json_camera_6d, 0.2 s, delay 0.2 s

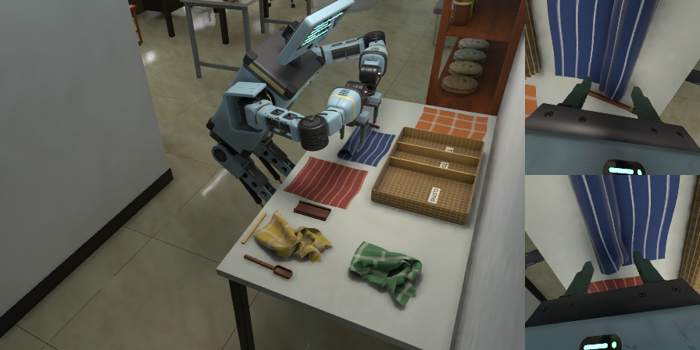R 364 -151 1745, 6 80 60, 88 23 -41, 72. L 447 -246 1862, 7 80 60, -88 -24 42, 72. Base. Camera 1825, -7 -80 -60
{"right": {"position": [0.364, -0.151, 1.745], "rotation": [0.466, -0.553, 0.691, 0.883, 0.235, -0.407], "gripper": 0.072}, "left": {"position": [0.447, -0.246, 1.862], "rotation": [-0.474, 0.553, -0.685, -0.878, -0.235, 0.417], "gripper": 0.072}, "base": [0.000, 0.000, 0.000]}

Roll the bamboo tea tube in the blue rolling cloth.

{"right": {"position": [0.364, -0.153, 1.747], "rotation": [0.465, -0.553, 0.691, 0.883, 0.234, -0.407], "gripper": 0.072}, "left": {"position": [0.445, -0.246, 1.860], "rotation": [-0.474, 0.553, -0.685, -0.878, -0.235, 0.417], "gripper": 0.072}, "base": [0.000, 0.000, 0.000]}
